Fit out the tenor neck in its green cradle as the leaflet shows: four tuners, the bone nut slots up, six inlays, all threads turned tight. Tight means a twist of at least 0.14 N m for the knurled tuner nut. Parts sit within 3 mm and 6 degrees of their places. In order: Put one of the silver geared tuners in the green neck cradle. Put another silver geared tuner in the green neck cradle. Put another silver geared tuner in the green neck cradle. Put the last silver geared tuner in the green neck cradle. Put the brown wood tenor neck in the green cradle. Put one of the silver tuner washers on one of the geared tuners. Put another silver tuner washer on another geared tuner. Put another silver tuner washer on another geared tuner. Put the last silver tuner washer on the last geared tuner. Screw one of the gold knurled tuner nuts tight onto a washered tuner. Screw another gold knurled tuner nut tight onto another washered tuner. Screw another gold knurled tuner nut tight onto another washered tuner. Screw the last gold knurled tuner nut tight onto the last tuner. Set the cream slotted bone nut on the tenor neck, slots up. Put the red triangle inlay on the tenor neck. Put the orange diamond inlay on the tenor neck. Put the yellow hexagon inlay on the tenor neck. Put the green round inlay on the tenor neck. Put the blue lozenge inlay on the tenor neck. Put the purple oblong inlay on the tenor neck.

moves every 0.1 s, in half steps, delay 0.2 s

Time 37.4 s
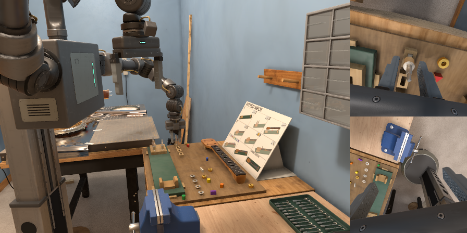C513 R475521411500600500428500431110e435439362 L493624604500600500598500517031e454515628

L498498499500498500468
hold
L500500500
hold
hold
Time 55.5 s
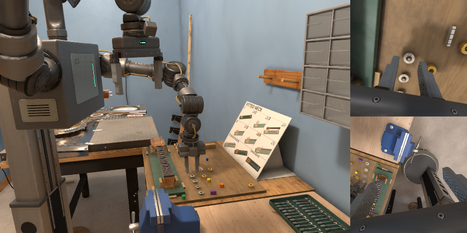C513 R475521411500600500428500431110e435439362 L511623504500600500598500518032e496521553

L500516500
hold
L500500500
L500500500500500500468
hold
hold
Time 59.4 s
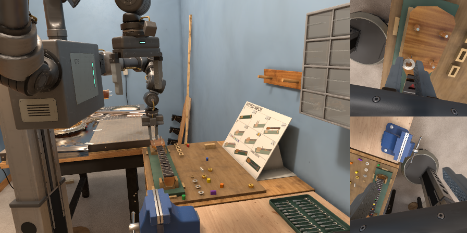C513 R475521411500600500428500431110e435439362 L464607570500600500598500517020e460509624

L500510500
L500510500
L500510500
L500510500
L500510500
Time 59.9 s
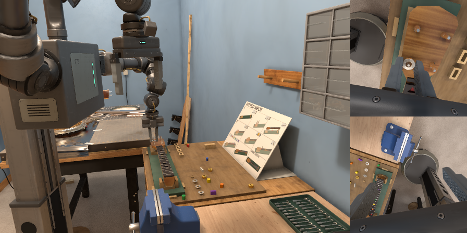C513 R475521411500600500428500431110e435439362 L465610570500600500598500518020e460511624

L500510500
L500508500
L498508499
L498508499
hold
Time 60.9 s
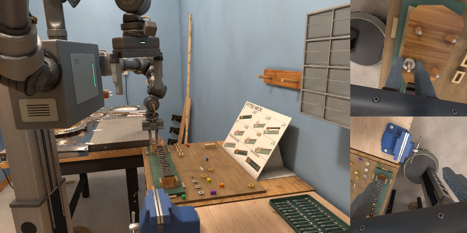C513 R475521411500600500428500431110e435439362 L464613570500600500598500518023e461514623

hold
hold
L500480500
L501454498e501466503
L504428491e508448497
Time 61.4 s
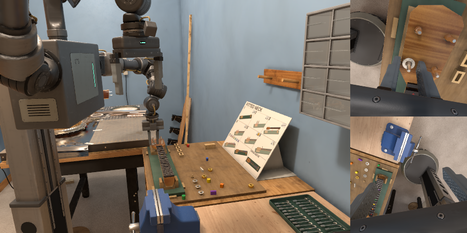C513 R475521411500600500428500431110e435439362 L464613570500600500598500518028e461514623

Re497500501 L511412481500500500505e517436488
L526410459e538432465
L540422437e560432442
L552448416
L560470404
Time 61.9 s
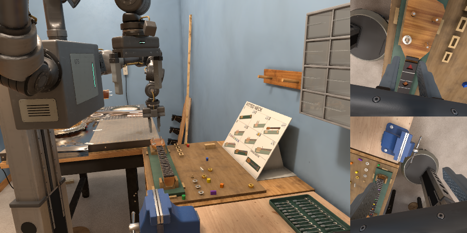C513 R475520411500600500427500431110e435439362 L468593564500600500598500517033e464500621

L563494399
L563508399
L559520402
L558528404e551520400
L558538404e545524399
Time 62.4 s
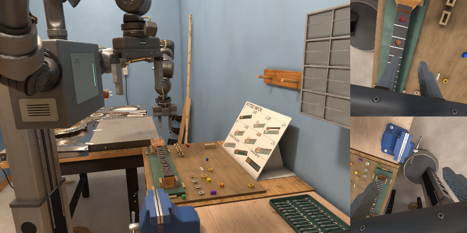C513 R476521411500600500428500431110e435439362 L484589539500600500598500518033e484493596

L559544406
L558548408
L557554412
L556560413
L553564419
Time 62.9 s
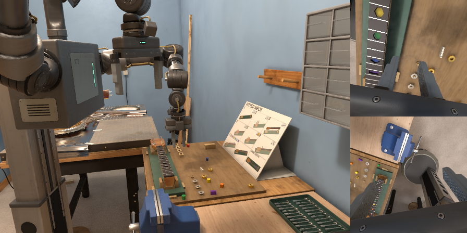C513 R475521411500600500428500431110e435439362 L499600514499600500598501518033e495500570

L548570425
L541574435e498552415
L529566456
L517550477
L509528495
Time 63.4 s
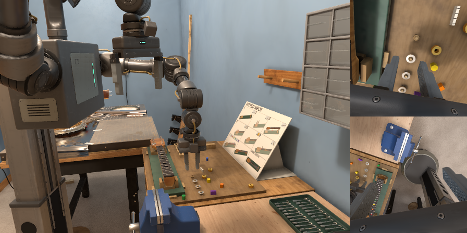C513 R475521411500600500428500431110e435439362 L511616495499600500598501518033e497514545

hold
hold
hold
hold
hold
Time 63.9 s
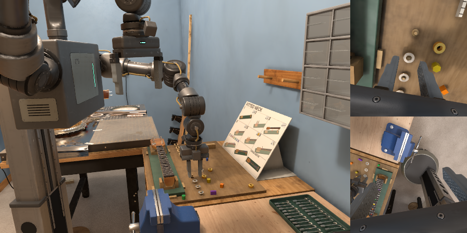C513 R475521411500600500428500431110e435439362 L513622492500600500598500517033e496519541

L499512502
L499524502
L499530502
L500526500
L500516500
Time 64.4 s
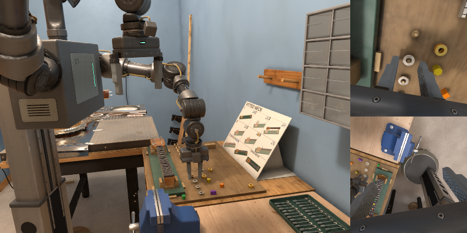C513 R475521411500600500428500431110e435439362 L513626492500600500598500518033e496521540

hold
L500500500
L500500500500500500467
hold
hold
hold
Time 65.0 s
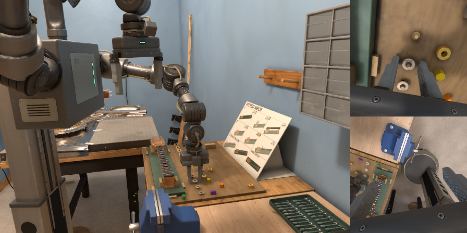C513 R475521411500600500428500431110e435439362 L513629492500600500598500517033e495524539

hold
hold
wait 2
L499478502
L497454507
L486436526
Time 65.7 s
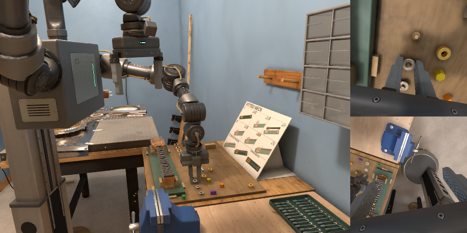C513 R475521411500600500428500431110e435439362 L513628492500600500598500517020e495524539

L471432553e510442564
L459440574
L450450589
L447462595
L446472596
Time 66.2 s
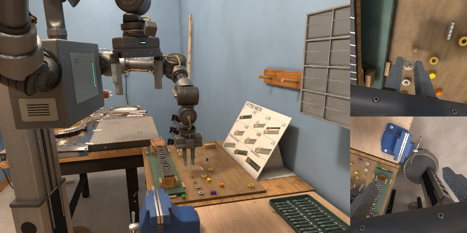C513 R475521411500600500428500431110e435439362 L506613504501600500598499517020e497512553

L445478598
L445482598e473480596
L445484598e465482594
L445486598e460488596
L444490602e450488598
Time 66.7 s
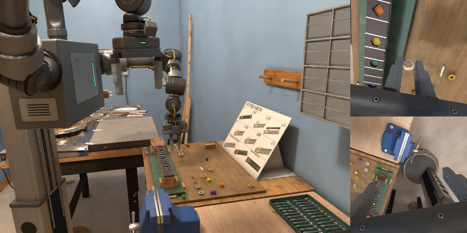C513 R475521411500600500428500431110e435439362 L492606530500600500598500517020e492506580

L445492600
L444496597
L445496598
L445500598
L445502598
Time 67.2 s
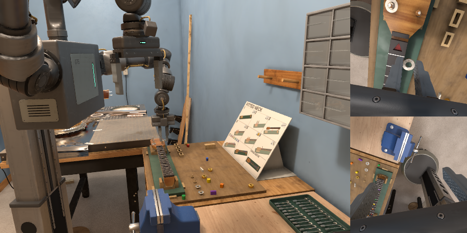C513 R476521411500600500428500431110e435439362 L478603556500600500598500517020e478504606

L446506596e384520592
L450510589
L462516566
L477518540
L492512518
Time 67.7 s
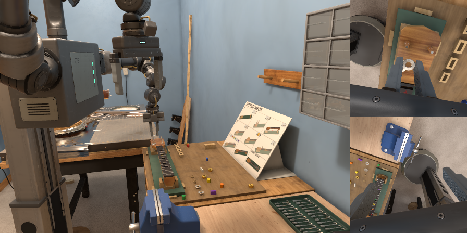C513 R475521411500600500428500431110e435439362 L464605581500600500598500517020e450507631

hold
hold
hold
hold
hold
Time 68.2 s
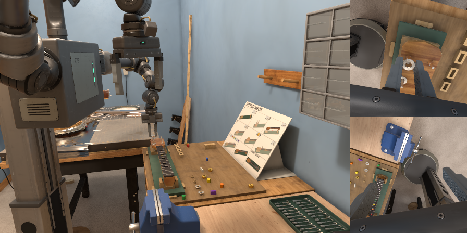C513 R476521411500600500428500431110e435439362 L462607584500600500598500517020e443509634

L499504497
L499508497
L501512498
L500512500
L500512500
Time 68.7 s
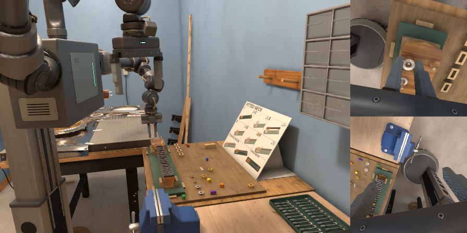C513 R475521411500600500428500431110e435439362 L462608584500600500598500517020e444509634

L499512502
L500512500
L500512500
L500510500
L500510500
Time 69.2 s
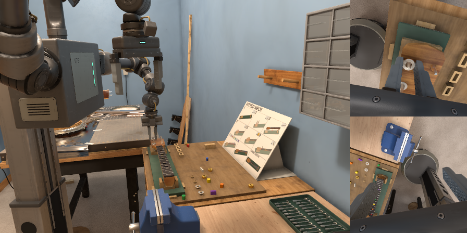C513 R475521411500600500428500431110e435439362 L462612584500600500598500517020e444511634

hold
hold
L498500499
hold
hold
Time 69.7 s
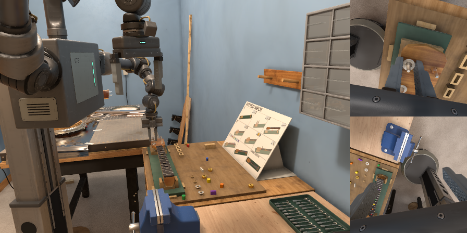C513 R475521411500600500428500431110e435439362 L462613584500600500598500517020e445512633

hold
L500500500500500500510
L500500500500500500508
hold
hold
hold
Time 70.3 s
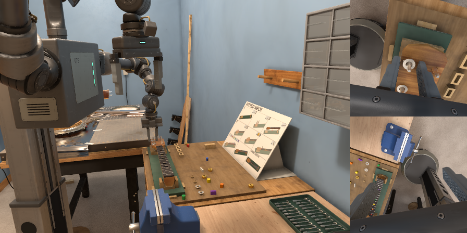C513 R475521411500600500428500431110e435439362 L462613584500600500598500517028e445512633

hold
L500478500
L501454498
L504430491
L509414480500500500505
L521410459
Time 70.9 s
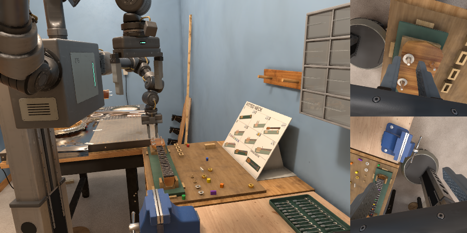C513 R475521411500600500428500431110e435439362 L462607584500600500598500517028e444510634

L532418436
L544440415e606436428
L552462403e617438405
L554480399
L553492395
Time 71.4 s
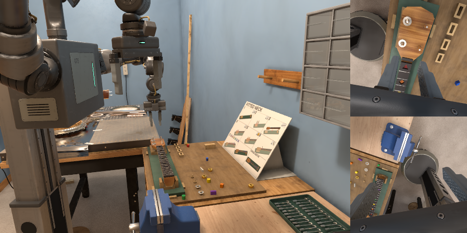C513 R475521411500600500427500431110e435439362 L470587569500600500598500517033e457497626

L551506396
L551514396
L553520397e567508394
L553524397
L552530398
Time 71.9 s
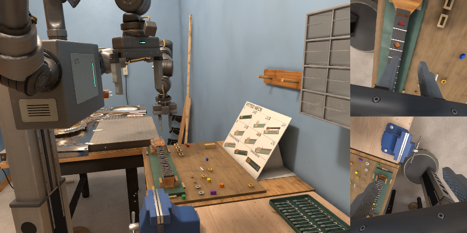C513 R475521411500600500428500431110e435439362 L484588541500600500598500518033e482493599

L551536400
L549538404
L549542404e526528397
L550546406e520532401
L550550406e514548403
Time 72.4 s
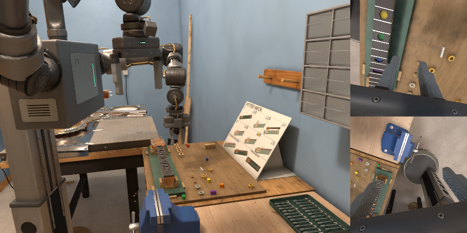C513 R475521411500600500428500431110e435439362 L498597514499600500598501518033e495499571

L548554407e506560406
L548558412e499554402
L543562421
L538566432
L526562453
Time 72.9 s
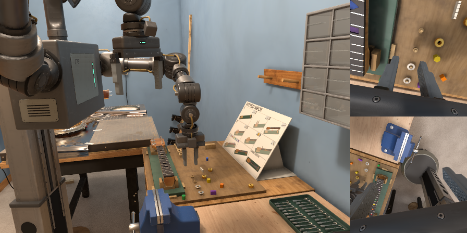C513 R476521411500600500428500431110e435439362 L510611490499600500598501518033e497511544

L515546476
L510526493
hold
L501500503
hold
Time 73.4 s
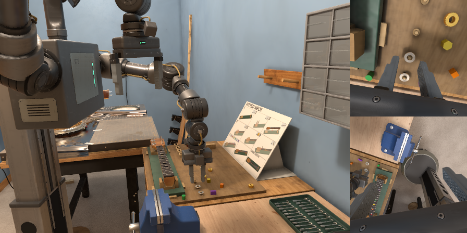C513 R475521411500600500428500431110e435439362 L515623480500600500598500518033e494522529

hold
hold
L502512501
L501522503
L499528502
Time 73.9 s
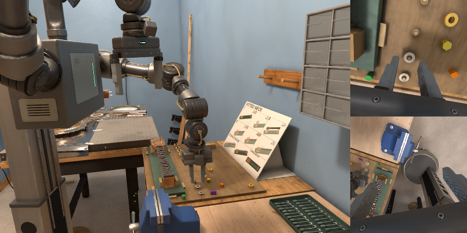C513 R475521411500600500428500431110e435439362 L515623480500600500598500517033e494522529

L500526500
L500516500
L500506500
hold
L500500500500500500467
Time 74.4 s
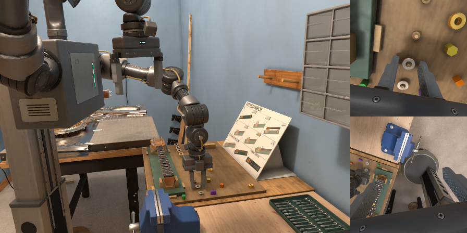C513 R475521411500600500428500431110e435439362 L515628481500600500598500517033e493526528

hold
hold
hold
hold
hold
hold
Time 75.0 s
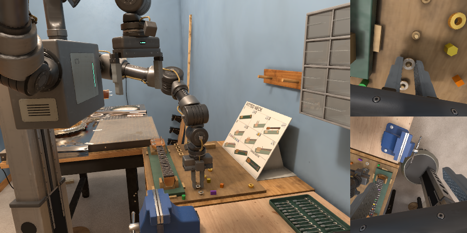C513 R475521411500600500428500431110e435439362 L515628481500600500598500518020e493526527

hold
L499476502
L496450509
L487430532
L474426556e521438574
L466432581
L459448598
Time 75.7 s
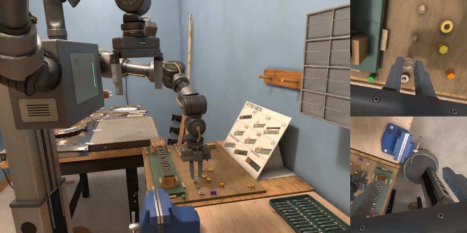C513 R475521410500600500428500431110e435439362 L514618485501600500598499518020e495520533

L453462606
L451472610
L450480611e487476609
L453484610502500501500
L450488611
